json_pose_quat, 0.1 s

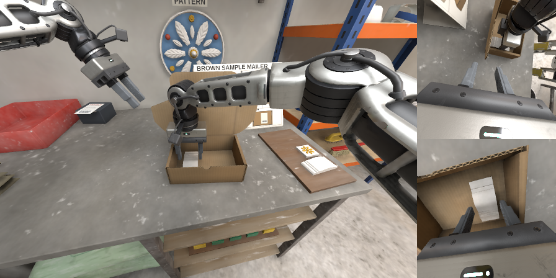R 469 63 44, 0 1 -100, -5 100 0, 58. L 527 213 215, 2 -50 -87, -100 -5 0, 40. Base. Head 0 37. Camera 127 0 374, 80 0 -61, 0 -100 0
{"right": {"position": [0.469, 0.063, 0.044], "rotation": [0.002, -0.023, 1.000, 0.003], "gripper": 0.058}, "left": {"position": [0.527, 0.213, 0.215], "rotation": [0.179, 0.699, -0.667, 0.187], "gripper": 0.040}, "base": [0.000, 0.000, 0.000], "head": [0.001, 0.650]}

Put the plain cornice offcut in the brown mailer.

{"right": {"position": [0.468, 0.059, 0.095], "rotation": [0.002, -0.022, 1.000, 0.002]}}
